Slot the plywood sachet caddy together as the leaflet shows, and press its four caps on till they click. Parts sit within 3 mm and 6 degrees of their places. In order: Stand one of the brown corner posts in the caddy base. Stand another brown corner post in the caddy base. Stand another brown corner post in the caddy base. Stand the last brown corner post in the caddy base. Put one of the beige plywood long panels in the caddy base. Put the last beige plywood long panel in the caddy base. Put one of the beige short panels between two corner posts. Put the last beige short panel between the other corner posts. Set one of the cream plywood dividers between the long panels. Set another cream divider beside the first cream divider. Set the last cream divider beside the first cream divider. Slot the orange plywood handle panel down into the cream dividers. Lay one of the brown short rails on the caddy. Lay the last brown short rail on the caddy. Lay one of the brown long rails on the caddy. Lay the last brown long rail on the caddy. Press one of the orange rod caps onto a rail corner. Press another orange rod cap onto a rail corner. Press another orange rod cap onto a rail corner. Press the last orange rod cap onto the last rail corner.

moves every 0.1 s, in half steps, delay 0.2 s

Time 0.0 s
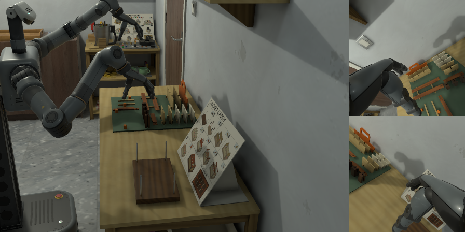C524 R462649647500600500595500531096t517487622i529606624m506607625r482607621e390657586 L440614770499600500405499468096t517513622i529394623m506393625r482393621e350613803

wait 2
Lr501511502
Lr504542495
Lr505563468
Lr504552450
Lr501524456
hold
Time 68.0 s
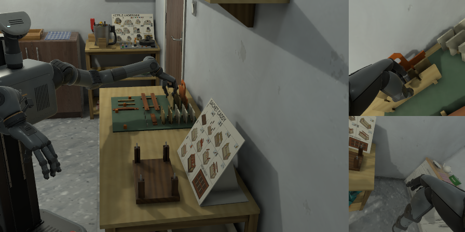C524 R405649498500600500588500452096t517487622i529606623m506607625r482607621e311657508 L495699787507600501402507482017t517470624i525437625m506437625r487460567e392664739

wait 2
Lt500493500i499506500m500505500
hold
Lt500493500i499506500m500505500
Lt500494500i499507500m500505500
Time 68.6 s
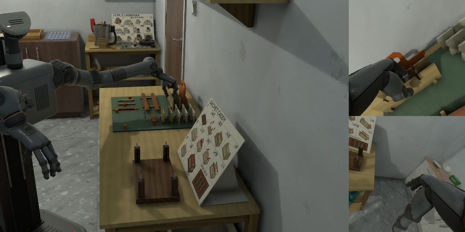C524 R405649498500600500588500452096t517487622i529606623m506607625r482607621e311657508 L495699787507600501402507482012t517467624i525439625m506439625r487460567e392664739

Lt500494500i499506500m500505500
Lt500497499i500503499m500501500
Lt501492497i500504498m500502498r500500499
Lt502487495i500506497m500504497r500500497
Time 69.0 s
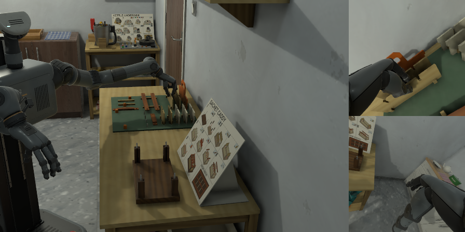C524 R405649498500600500588500452096t517487622i529606623m506607625r482607621e311657508 L495699787507600501402507482003t516463625i524444626m506444625r487460567e392664739

Lt502484494i499508497m500506497
Lr500500497
Li499509497r500500497
Lt502486495r500500497e507510492
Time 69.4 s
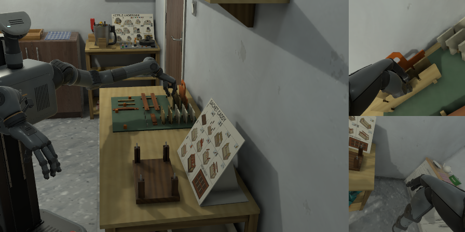C524 R405649498500600500588500452096t517487622i529606623m506607625r482607621e311657508 L495700787507600501402507482001t517461624i524444625m506443624r487460564e392664739

Lr500500497e514520484
L500494500e513518485
L500482500r500499497
L499462497
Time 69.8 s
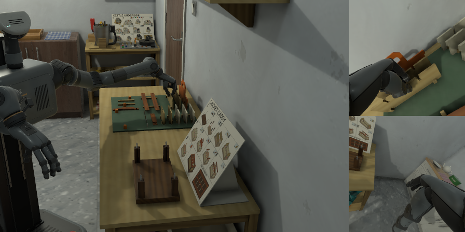C524 R405649498500600500588500452096t517487622i529606623m506607625r482607621e311657508 L495699787507600501402507481001t517461624i524444625m506443625r487460560e394667737

L499444497
L490430486r500499498
L478418459
L462418430
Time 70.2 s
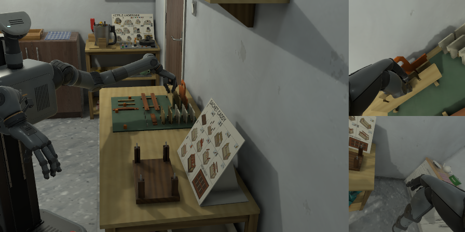C524 R405649498500600500588500452096t517487622i529606623m506607625r482607621e311657508 L495691787507600501402507482001t517461624i524444625m506443625r487459558e393665738

L453430406
L450446391
L452458383499502502500
L456466378
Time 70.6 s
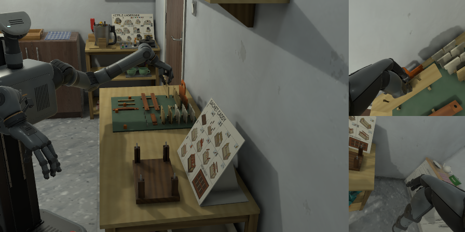C524 R405649498500600500588500452096t517487622i529606623m506607625r482607621e311657508 L487674770508600502402508482001t517461624i524444625m506443625r487458556e383670739

L461472375e472512497
L464476372e476500503
L469478372e489500501
L474482369499502502500e504500499
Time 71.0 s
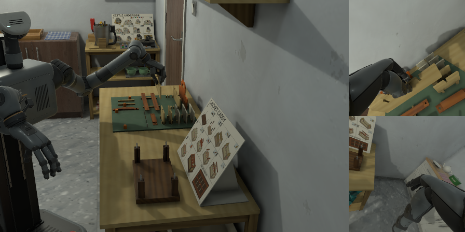C524 R405649498500600500588500452096t517487622i529606623m506607625r482607621e311657508 L478667744507600502402508482001t517461624i524444625m506443625r487458556e377673738

L479486367
L483488366
L486488365497502501500
L490488366497504501500
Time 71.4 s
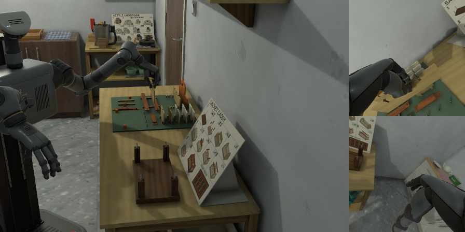C524 R405649498500600500588500452096t517487622i529606623m506607625r482607621e311657508 L472664716507600503402507483001t517461624i524444625m506443625r487458556e380672738

L496490366e571458502
L500492365499502502500e587458491
L505494365499502502500e599450482
L509494364e597416486
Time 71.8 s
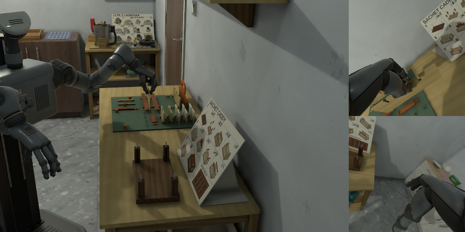C524 R405649498500600500588500452096t517487622i529606623m506607625r482607621e311657508 L470662687506600502401507484001t517461624i524444625m506443625r487458556e395665737

L511496365497504501500e595390479
L512496375e583372473
L515496398
L518496415498500499500
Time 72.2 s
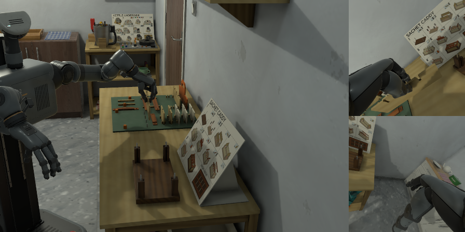C524 R405649498500600500588500452096t517487622i529606623m506607625r482607621e311657508 L472661658505600502401506486001t517461624i524444625m506443625r487458556e416642732

L520500414
L527502393497502501500
L531502373e581524382
L534502366500504500500e569490380
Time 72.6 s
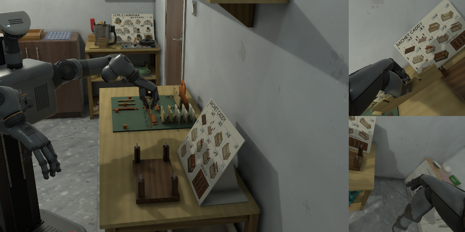C524 R405649498500600500588500452096t517487622i529606623m506607625r482607621e311657508 L476661638505600502401506485001t517461624i524444625m506443625r487458556e432641716

L539502370e554482383
L543504375e540494380
L548508379498502499500e528500379
L554512381e516498381
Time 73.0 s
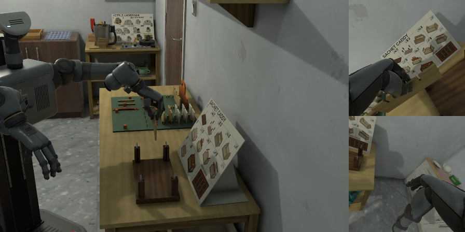C524 R405649498500600500588500452096t517487622i529606623m506607625r482607621e311657508 L484662610505600503401505486001t517461624i524444625m506443625r487458556e444639689

L556514388e506496388
L549518409e498498405
L540522435e494502430
L527526465e495504465
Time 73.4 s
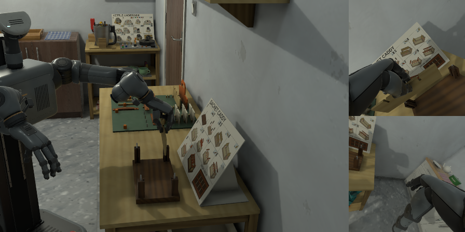C524 R405649497500600500588500452096t517487622i529606623m506607625r482607621e311657508 L496664585504600503401505487001t517461624i524444625m506443625r487458556e446638665

L513526485
L505522497
L502514501
L499508502
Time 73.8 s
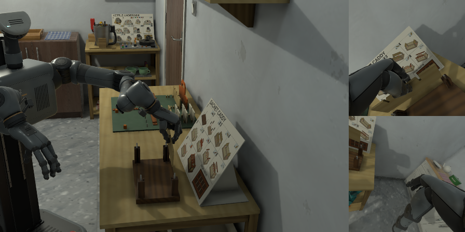C524 R405649498500600500588500452096t517487622i529606623m506607625r482607621e311657508 L500670578505600502401505487001t517461624i524444625m506443625r487458556e445639660

L499504502
hold
L502502501
hold
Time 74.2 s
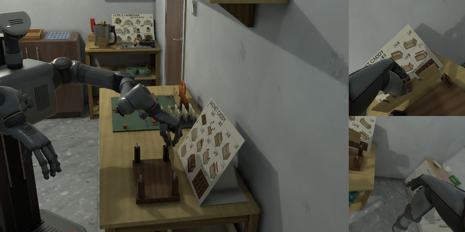C524 R405649498500600500588500452096t517487622i529606623m506607625r482607621e311657508 L500671578505600502401505487001t517461624i524444625m506443625r487458556e445640660

hold
hold
L500504500501498498500
L500508500501494498500t502487496r500499500
L500514500501494498500
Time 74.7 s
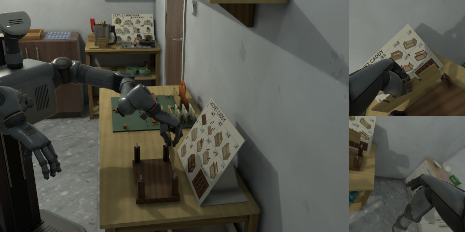C524 R405649498500600500588500452096t517487622i529606623m506607625r482607621e311657508 L501672578505600502401505487001t517461624i524444625m506443625r487458556e445640660

L500518500501496498500
L500522500
L500522500
L500516500
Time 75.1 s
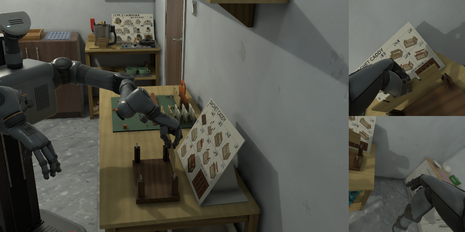C524 R405649498500600500588500452096t517487622i529606623m506607625r482607621e311657508 L501675578506600503402507484001t517462624i524444625m506444625r486457556e445642659

L500510500
hold
L499502502
hold
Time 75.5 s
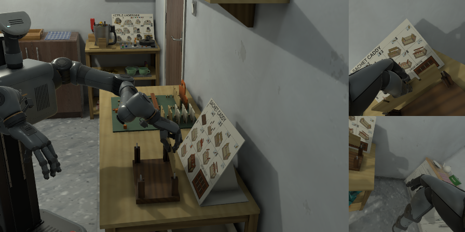C524 R405649498500600500588500452096t517487622i529606623m506607625r482607621e311657508 L501679578506600503402507484001t517462624i524444625m506444625r486457556e445643659

hold
hold
L500500500500498500500
hold
L499498502
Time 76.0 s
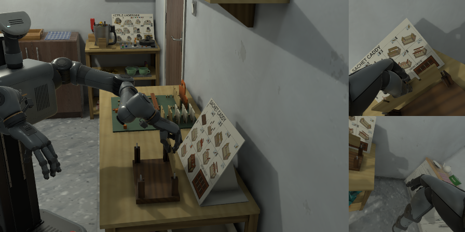C524 R405649498500600500588500452096t517487622i529606623m506607625r482607621e311657508 L501679578506600503402507483001t517462624i524444625m506444625r486457556e445643659

L499498502499500502500
L499502502
L500506500
L500508500
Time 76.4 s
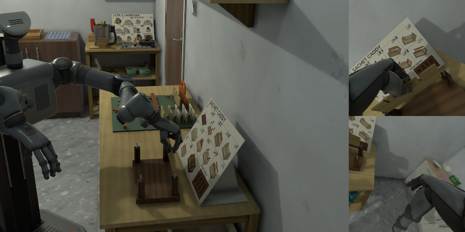C524 R405649498500600500588500452096t517487622i529606623m506607625r482607621e311657508 L501679579506600502402506483001t517462624i524444625m506444625r486457556e445643659

L500506500
hold
hold
hold
